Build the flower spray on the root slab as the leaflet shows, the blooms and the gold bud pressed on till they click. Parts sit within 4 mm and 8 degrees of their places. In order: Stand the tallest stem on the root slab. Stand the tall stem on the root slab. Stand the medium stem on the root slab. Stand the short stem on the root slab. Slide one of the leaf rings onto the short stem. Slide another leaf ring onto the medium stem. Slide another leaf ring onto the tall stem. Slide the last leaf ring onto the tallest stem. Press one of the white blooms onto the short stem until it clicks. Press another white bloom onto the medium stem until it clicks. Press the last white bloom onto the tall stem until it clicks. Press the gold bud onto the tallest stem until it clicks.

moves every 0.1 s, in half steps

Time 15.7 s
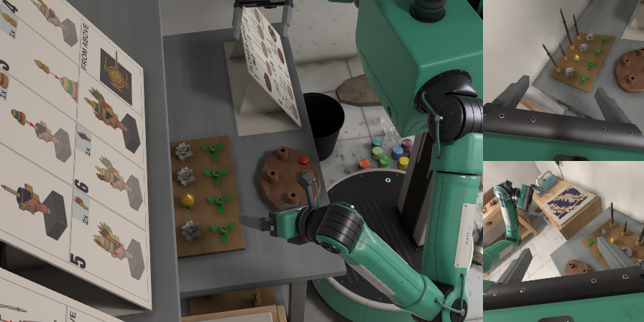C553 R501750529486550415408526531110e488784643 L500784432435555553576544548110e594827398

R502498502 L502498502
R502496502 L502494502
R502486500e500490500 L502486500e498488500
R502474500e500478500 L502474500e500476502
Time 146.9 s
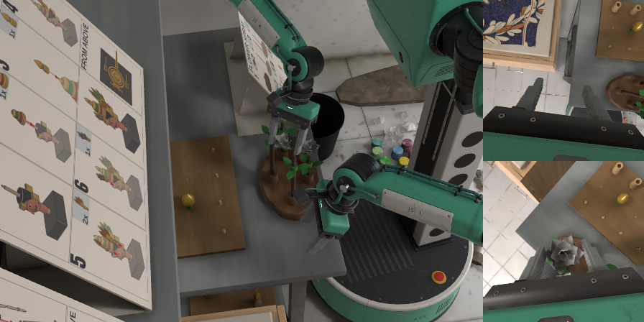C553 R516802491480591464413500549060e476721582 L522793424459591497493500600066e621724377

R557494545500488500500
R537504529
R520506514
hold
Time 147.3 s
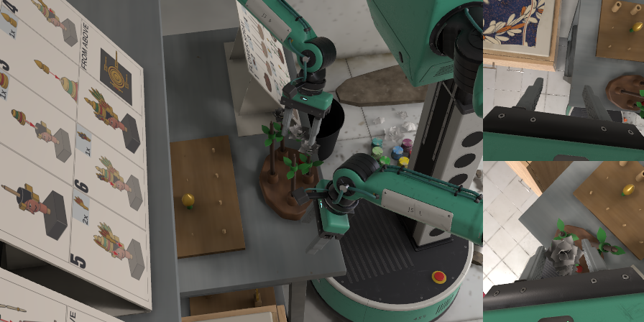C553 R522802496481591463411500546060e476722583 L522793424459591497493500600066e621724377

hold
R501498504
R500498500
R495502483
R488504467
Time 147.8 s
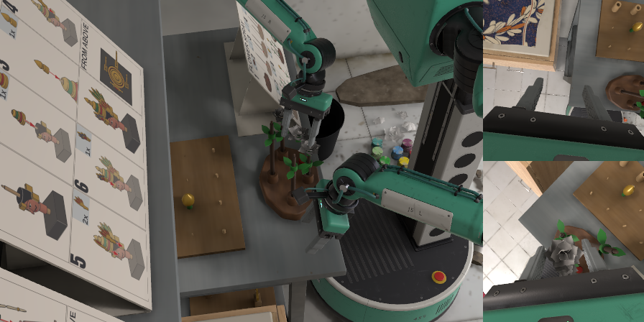C553 R522803495481591463411500546060e476722582 L522793424459591497493500600066e621724377

R486508465
R489512472
R494516487
R498520500500500500500
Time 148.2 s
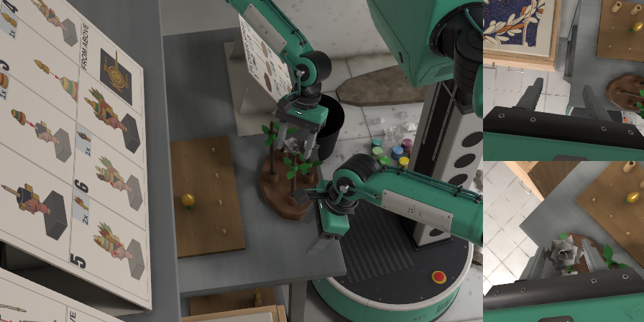C553 R519806488481591463411500546060e477724578 L522794423460591497493500600066e621724377

R502520502
R502520502
R502520502
R504520503
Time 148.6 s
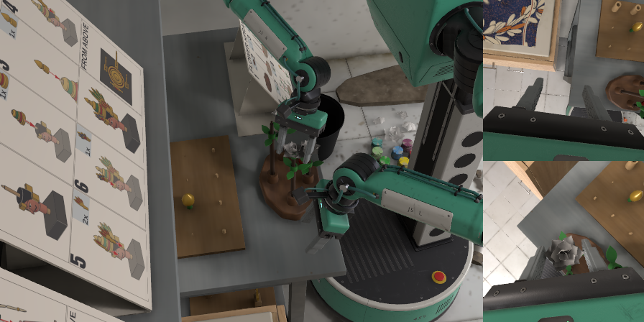C553 R519809488481591463411500546060e477727578 L522793424459591497493500600066e621724377

R503520505
hold
hold
R499510504
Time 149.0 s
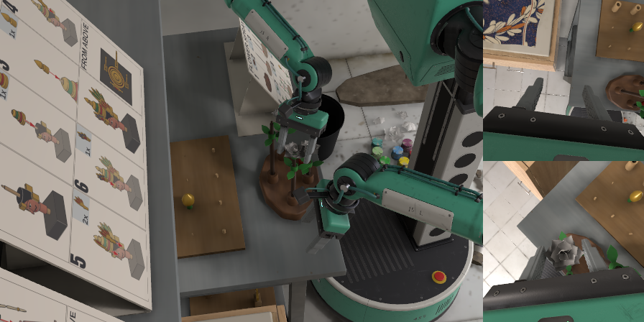C553 R519809488481591463411500546060e477727578 L522793424459591497493500600066e621724377

R499502504
R502494502
R504488503
R504488503
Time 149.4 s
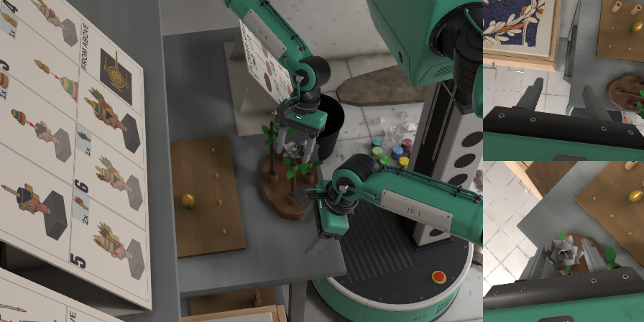C553 R519809488481591464411500546060e477726578 L522794423460591497493500600066e621724377

hold
hold
hold
R502504502
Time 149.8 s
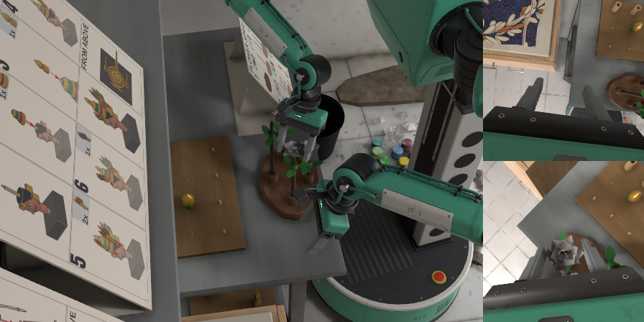C553 R519808488481591464411500546060e477725578 L522793424459591497493500600066e621724377

R502508502500500498525
R504506503
hold
hold
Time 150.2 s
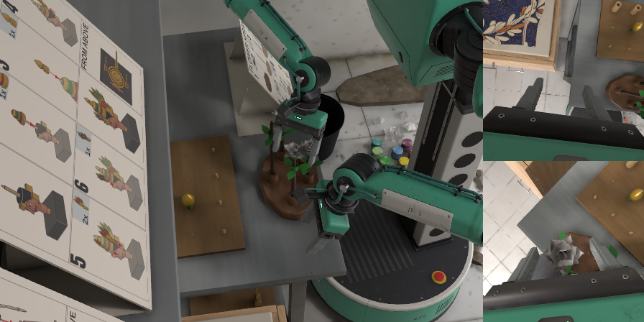C553 R519809488482591464411500546085e477726578 L522793424459591497493500600066e621724377

hold
hold
hold
hold
hold
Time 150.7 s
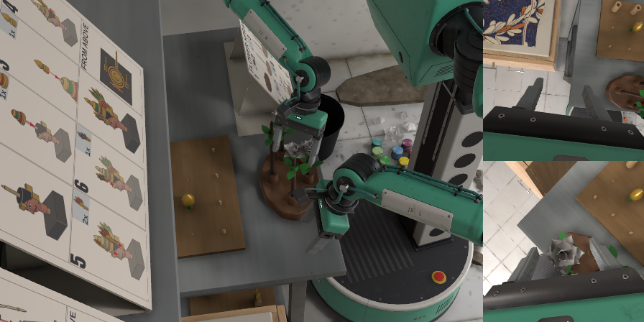C553 R519809488482591464411500546085e477726578 L522793424459591497493500600066e621724377

R503476507
R502452513
R486442508500506500500
R465448500500510500500
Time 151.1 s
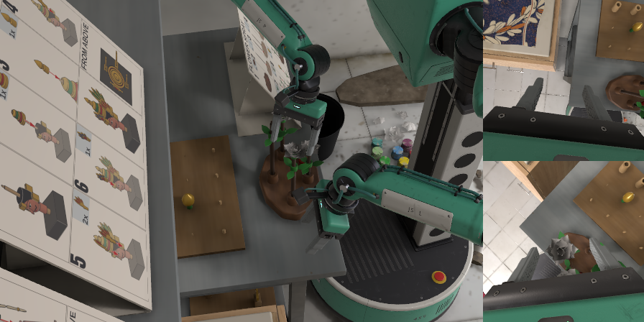C553 R517800489481591464412500548085e476720580 L522793424459591497493500600066e621724377

R436472493500512500500
R413500486500512500495
R404524489500514500500
R408540494500514500493
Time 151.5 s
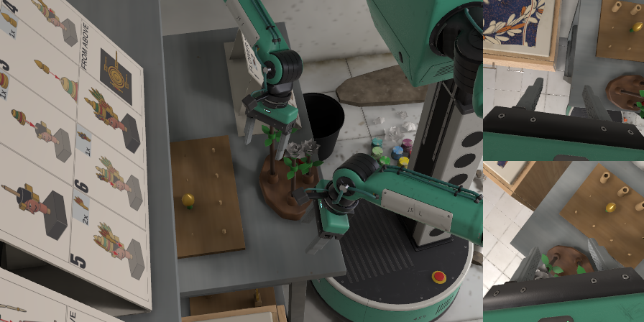C553 R498801486478592467418501557073e475719584 L522793424459591497493500600066e621724377

R413550499500514500500
R414554503500514502494
R419560508500514502500
R423564511500514502493
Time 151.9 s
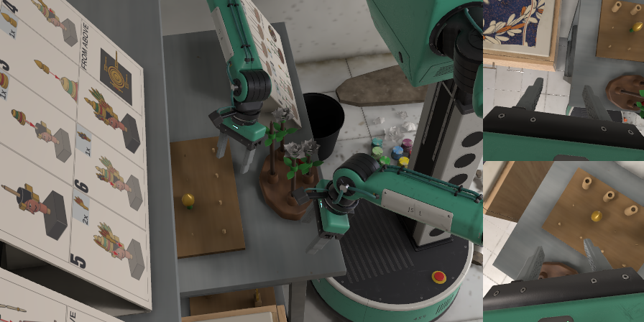C553 R480814486474592470424500565060e475726587 L522793424459591497493500600066e621724377

R425568513500514502500
R428570516500514500500
R431574520500514500500
R435574523500512502500
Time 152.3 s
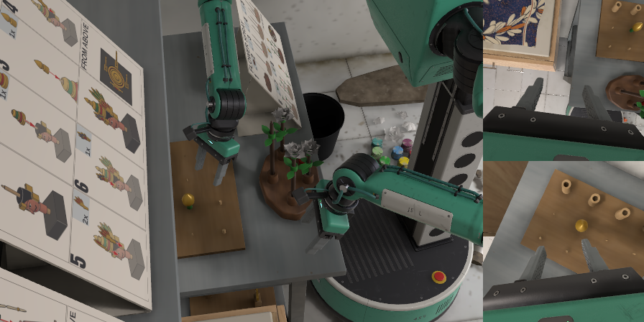C553 R463831489471592473431500573060e476736587 L522793424459591497493500600066e621724377

R441574524500512502500
R449570521498510500500e510540492
R465556516
R478538510500502502500
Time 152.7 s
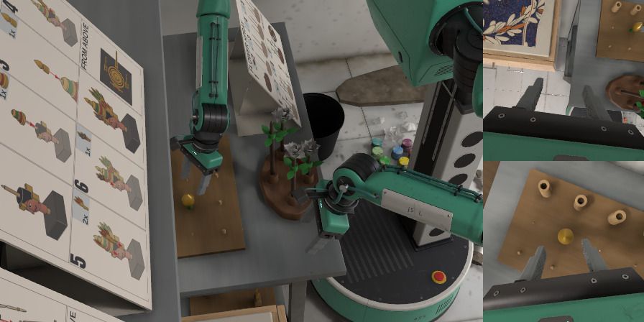C553 R453844493470592474435501576060e478744586 L522793424459591497493500600066e621724377

R493520507
hold
hold
R496516499500500500496
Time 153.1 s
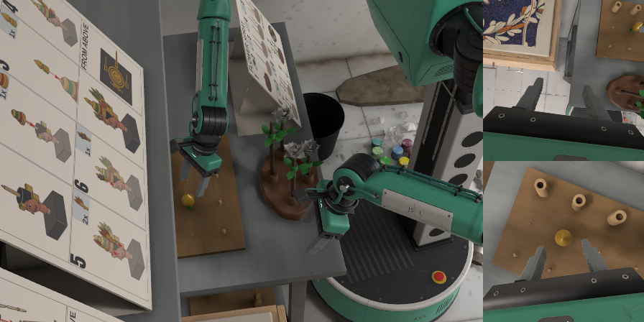C553 R452846493469592474436500576060e479746586 L522793424459591497493500600066e621724377

R489538492500500500491
R488552488
R486552487
R487544492
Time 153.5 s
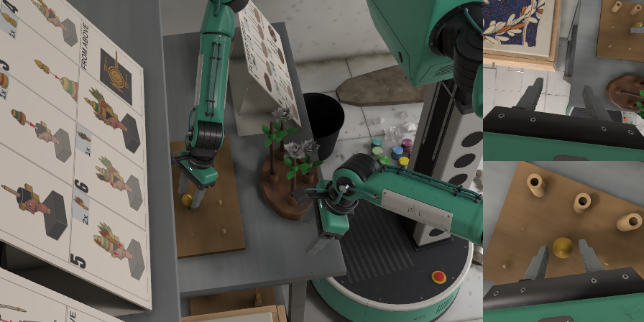C553 R449858490470592474436500576051e482753580 L522794423460591497493500600066e621724377

R491530494
R496512497
hold
R502498502
R501498504500500500460
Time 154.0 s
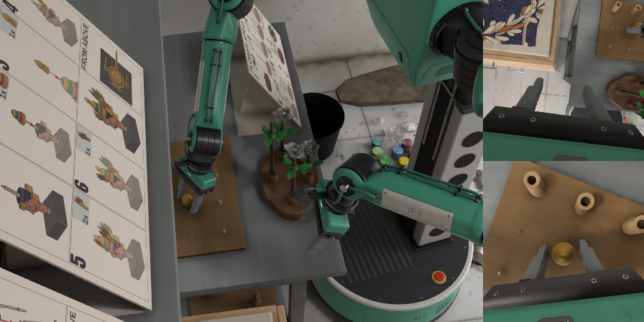C553 R448861489469592474436500576051e484757578 L522793424459591497493500600066e621724377

R502498502500500500460
R502498502500500500460
R502498502500500500490
R502498502500500500490
R502498502500500500490
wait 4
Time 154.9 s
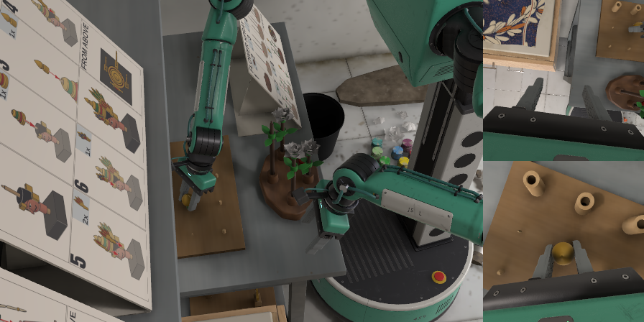C553 R448861489470592475435500576032e484757578 L522793424459591497493500600066e621724377

R502476502
R503452505
R514432515
R528420527e474440540
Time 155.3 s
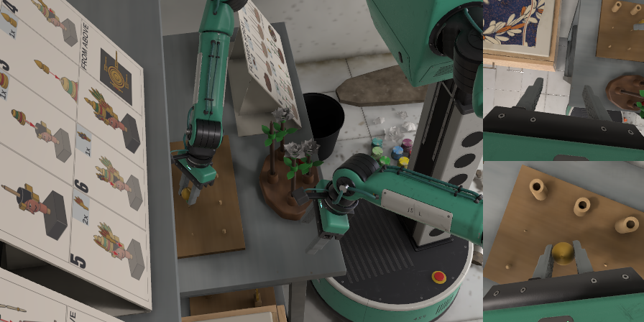C553 R449852490469592475435500576032e481751582 L522794424459591497493500600066e621724377

R538412535
R548410539
R554412540500498498500
R558414539
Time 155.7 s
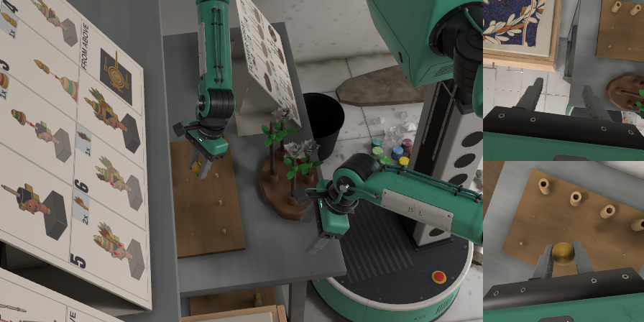C553 R459833498470592474435500576032e476737594 L522793424459591497493500600066e621724377

R562416538
R565418536500498500500
R569418533
R572422531
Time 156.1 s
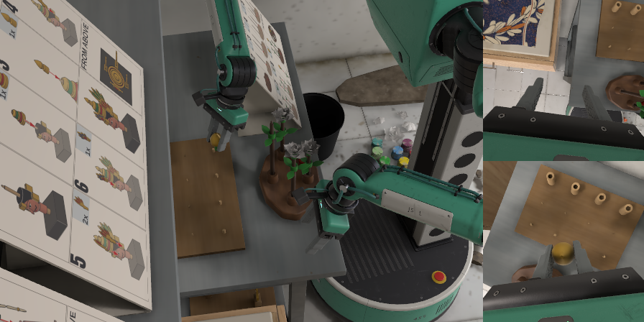C553 R473815506470592473434500575032e475726604 L522793424459591497493500600066e621724377

R576424530
R581426525500498498500
R584432521
R589434516e499460492
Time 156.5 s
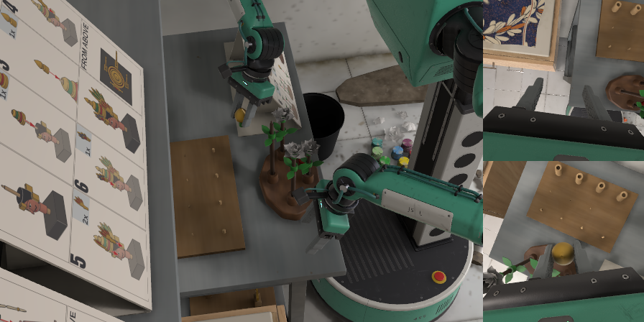C553 R489800511470592473434500575032e476718609 L522793424459591497493500600066e621724377

R590442510
R589452504500498500500
R572472497
R550490493
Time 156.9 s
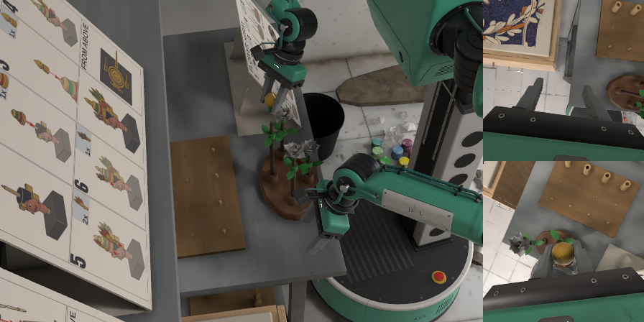C553 R507790512470592473433500574032e475712602 L522793424459591497493500600066e621724377

R525498494
hold
hold
hold
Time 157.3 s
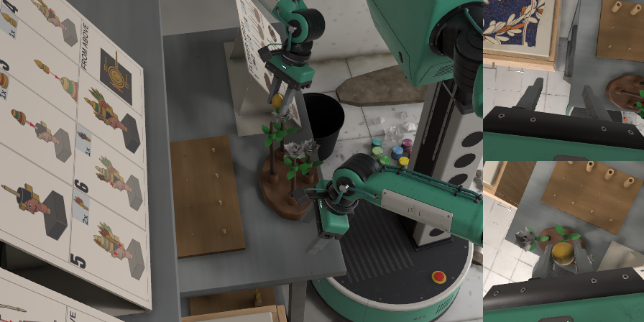C553 R510790511471592473433500574032e475713599 L522793424460591497493500600066e621724377

R490504490
R477510480
R479514482
R487516492500500500500
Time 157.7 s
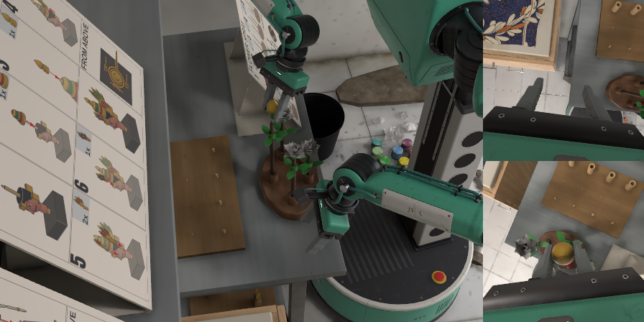C553 R506792508471592473433500574032e475714598 L522793423459591497493500600066e621724377

R496516499
R502516502
R502518502
R502520502
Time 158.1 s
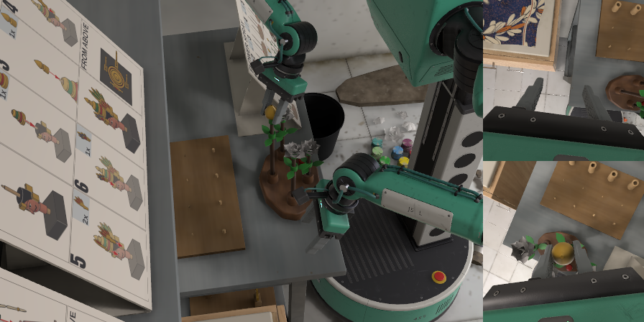C553 R506796507471592473433500574032e475717597 L522793424459591497493500600066e621724377

R502520502
R501522504
hold
hold
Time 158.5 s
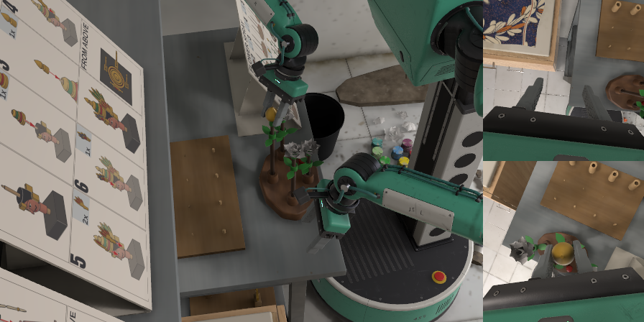C553 R506797507470591473433500574032e475718597 L522793424459591497493500600066e621724377

hold
R499520504
hold
R501512504
R499504504
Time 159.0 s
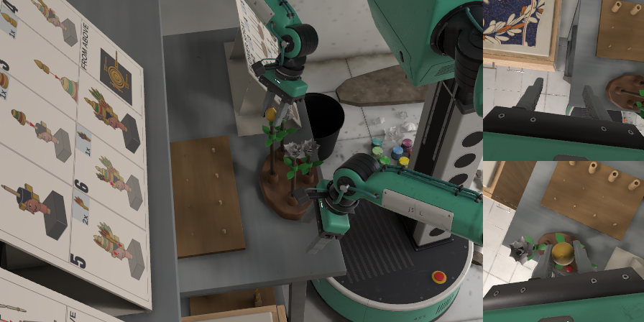C553 R506797507470591473433500574032e475718597 L522794424459591497493500600066e621724377

R499496504
R501488504
hold
R504492503502500500500
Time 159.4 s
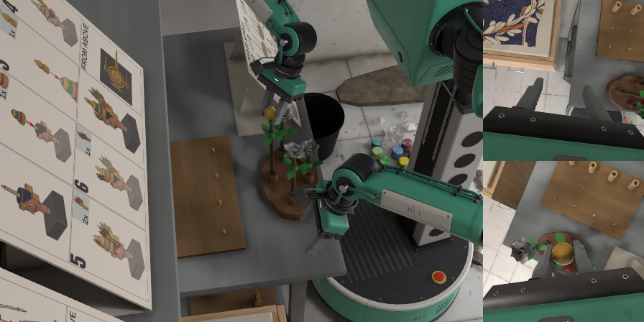C553 R506796507471592473433500574032e475717597 L522793424460591497493500600066e621724377

hold
hold
hold
R501506504
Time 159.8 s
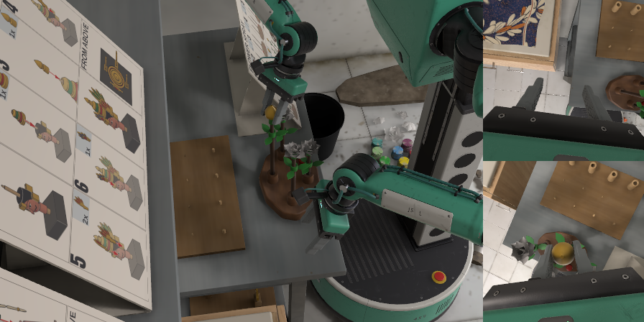C553 R506795507471592473433500574032e475716597 L522793424459591497493500600066e621724377

R501510504500500500528
hold
R502500502
hold
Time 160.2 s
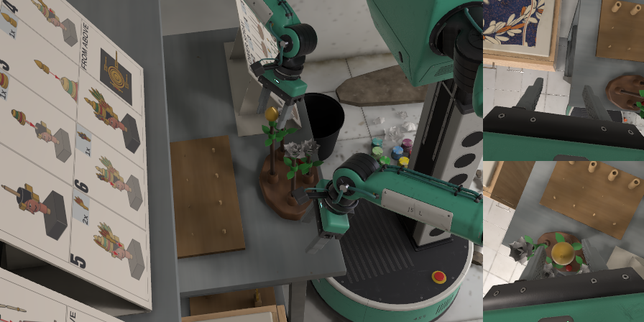C553 R506797507471592473433500574060e475717597 L522793424459591497493500600066e621724377

R502496502
R505478507
R508456512
R508432522
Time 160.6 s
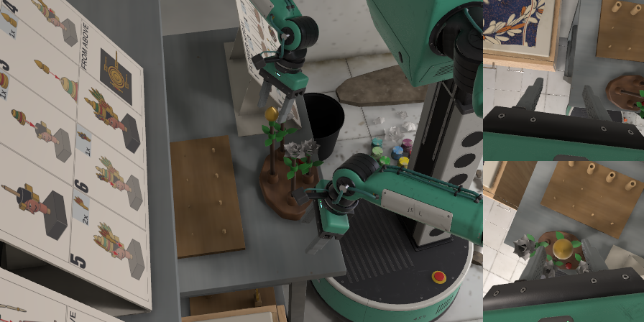C553 R507790509471592473433500574060e475714598 L522793424459591497493500600066e621724377

R503418531
R486420546
R467430559
R456442563
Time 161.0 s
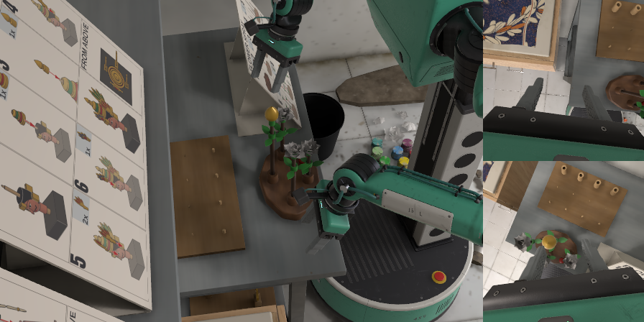C553 R502774519471592473433500574060e478703612 L522793424459591497493500600066e621724377

R457452559
R465462547
R478474531
R491488517
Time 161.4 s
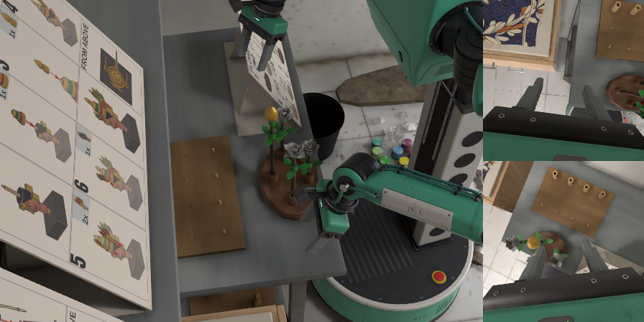C553 R495767527471592473433500574060e482699628 L522793424459591497493500600066e621724377

hold
hold
hold
hold
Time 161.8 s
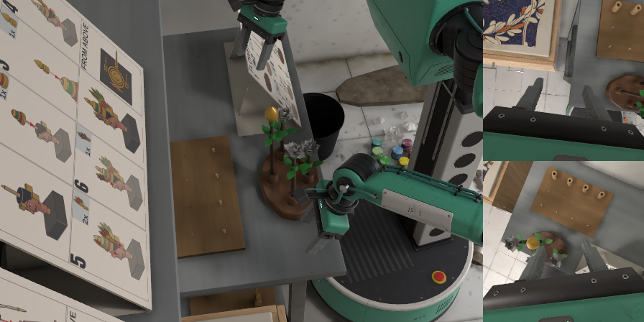C553 R495767528471592474433500574060e483699629 L522793424459591497493500600066e621724377

hold
hold
hold
hold
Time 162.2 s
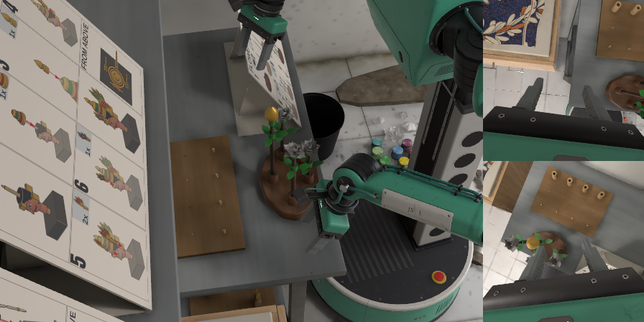C553 R495767528471592474433500574060e483699629 L522793424459591497493500600066e621724377

hold
hold
hold
hold
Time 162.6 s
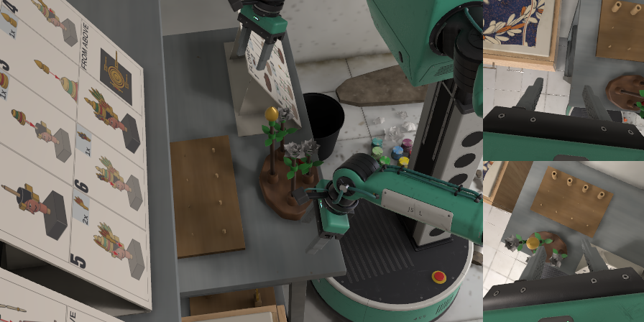C553 R495767528471592474433500574060e483699629 L522793424459591497493500600066e621724377

done
